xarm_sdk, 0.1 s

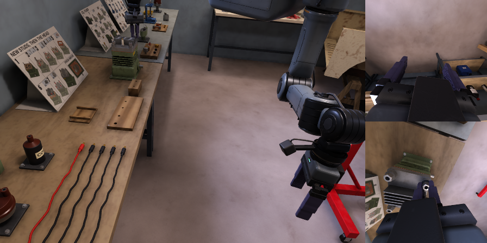R -51 -737 215, 0 0 -100, -92 40 0, 16. L 361 441 192, 13 -4 -99, 87 48 9, 94. Base. Camera 880 488 673, -63 -54 -57, -69 72 8
right.set_servo_cartesian([-51.2, -737.3, 215.3, 179.8, 0.0, -113.5])
right.set_gripper_position(147)
left.set_servo_cartesian([361.0, 441.1, 192.4, 174.7, 5.3, 118.2])
left.set_gripper_position(850)
base.move(0.0, 0.0, 0.0)

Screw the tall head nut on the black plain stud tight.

right.set_servo_cartesian([-51.7, -738.1, 215.3, 179.8, 0.0, -129.0])
right.set_gripper_position(283)
left.set_servo_cartesian([361.2, 440.9, 192.4, 174.7, 5.4, 118.2])
base.move(-0.1, -0.1, 0.0)
